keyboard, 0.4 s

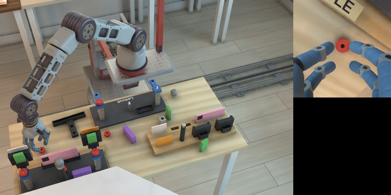R -470 1256 871, 0 100 0, -60 0 -80, 23, tips 19 -19 146, 18 19 147, -18 19 147, -18 -19 147. Base. Camera 1311, 0 74 67, 100 0 0

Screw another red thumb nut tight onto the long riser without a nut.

> d2 f33 s3
